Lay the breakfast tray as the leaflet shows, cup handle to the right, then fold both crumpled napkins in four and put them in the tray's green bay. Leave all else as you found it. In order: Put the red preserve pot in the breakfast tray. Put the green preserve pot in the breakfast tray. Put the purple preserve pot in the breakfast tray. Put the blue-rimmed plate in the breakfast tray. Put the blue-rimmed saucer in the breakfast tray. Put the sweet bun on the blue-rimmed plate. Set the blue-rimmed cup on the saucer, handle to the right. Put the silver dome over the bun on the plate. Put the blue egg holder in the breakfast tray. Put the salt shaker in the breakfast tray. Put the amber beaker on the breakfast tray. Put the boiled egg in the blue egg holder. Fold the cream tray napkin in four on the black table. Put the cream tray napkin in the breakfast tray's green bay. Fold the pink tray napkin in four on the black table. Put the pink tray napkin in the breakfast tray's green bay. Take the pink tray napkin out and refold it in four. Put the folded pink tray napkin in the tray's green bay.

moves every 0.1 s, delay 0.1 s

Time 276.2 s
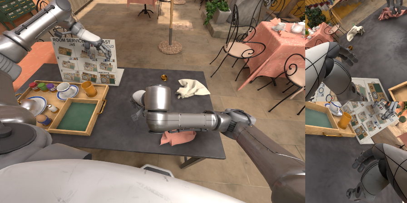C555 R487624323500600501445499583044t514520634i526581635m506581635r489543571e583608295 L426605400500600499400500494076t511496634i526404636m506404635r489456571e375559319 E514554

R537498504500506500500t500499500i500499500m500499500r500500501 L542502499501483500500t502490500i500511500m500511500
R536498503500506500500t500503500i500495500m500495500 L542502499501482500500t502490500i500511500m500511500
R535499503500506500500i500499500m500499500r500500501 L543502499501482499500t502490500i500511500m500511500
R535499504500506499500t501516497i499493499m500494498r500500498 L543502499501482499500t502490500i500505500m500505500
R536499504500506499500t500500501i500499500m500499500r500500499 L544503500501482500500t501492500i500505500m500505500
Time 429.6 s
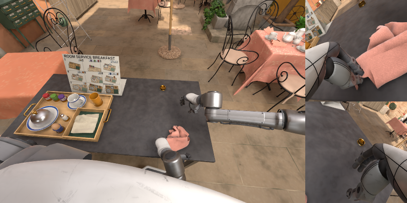C555 R552664352500600500455500589051t513517634i526584635m507585635r489544571e629580280 L513686294499600502534502406000t517458635i527445636m506447636r489454560e443646230 E514554

Lt504469487
Lt504469487
L499499500t504469487
L498497500t504469487
L498493500t504470487
L498486499t504470487
L498480500t504471487
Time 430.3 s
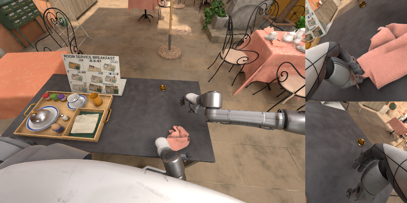C555 R552664351500600500455500589051t513517634i526584635m507585635r489544571e629580279 L512683294499600502534502406000t517457635i527444636m506447636r489454560e444646229 E514554

L496475504t504471487
L494476508500503500500t504471487
L493481509500510500500t504471487e490503514
L492486511500516500500t504471487e480504519
L490488514500518500500t504471487e476503522
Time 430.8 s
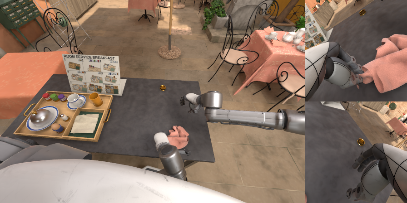C555 R552664351500600500455500589051t513517634i526584635m507585635r489544571e629580279 L510673298500600502523502403000t517457635i527444636m506447636r489454560e440647234 E514554

L488488517500518500500t504471487e476502523
L487488518499518500500t504471487e475501525
L487487518500518500500t504471487e474500526
L487487518500518500500t504471487e474498527
L487487518500518500500t504471487e474497528
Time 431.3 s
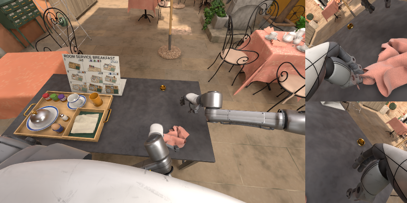C555 R552664351500600500455500589051t513517634i526584635m507585635r489544571e629580279 L504667307500600501490501400000t517457635i527444636m506447636r489454560e427647246 E514554

L487487518500517500500t504471487e474495529
L487487518500517500500t504471487
L488487517499518500500t504471487
L488487517499518499500t504471487
L489487516500518499500t504471487
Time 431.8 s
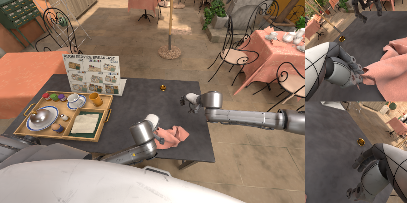C555 R552664351500600500455500589051t513517634i526584635m507585635r489544571e629580279 L498660318500600500457500410000t517457635i527444636m506447636r489454560e414644260 E514554

L489487515500518500500t504471487
L489487514500517500500t504471487
L489485515499514500500t504471487
L488482517500509499500t504471487
L487480518500505499500t504471487
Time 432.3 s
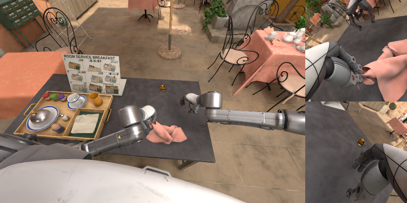C555 R552664351500600500455501589051t513517634i526584635m507585635r489544571e629580279 L492652326500600501436500423000t517457635i527444636m506447636r489454560e402636274 E514554

L487480518500503500500t504471487
L487479517500503500500t504471487
L488478517500503500500t504471487e487483525
L489478516500503500500t504471487e487483524
L490481514500503500500t504471487e490485520
